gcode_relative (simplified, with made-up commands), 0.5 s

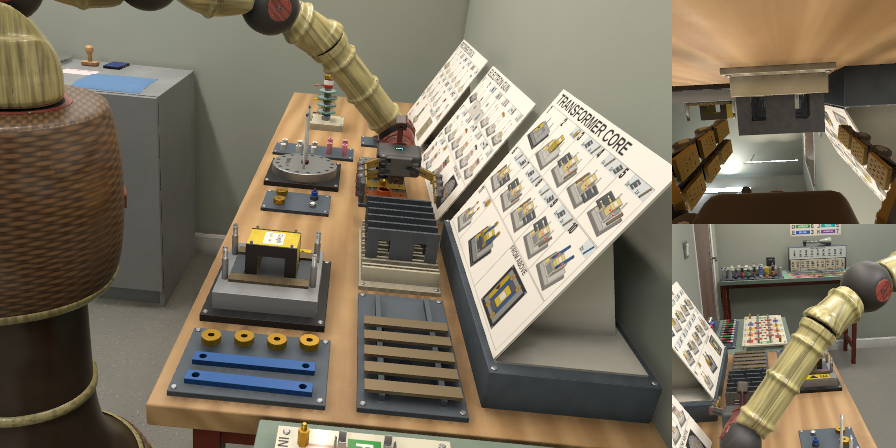R 687 -206 74, -42 -89 -17, 90 -43 1, 131. Base. Camera 113 -1156 498, 39 83 -41, 92 -39 9

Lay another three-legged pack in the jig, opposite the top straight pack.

G91 G1 X-8.0 Y-10.2 Z-3.4 A0.5 B0.2 C0.5 S130.7
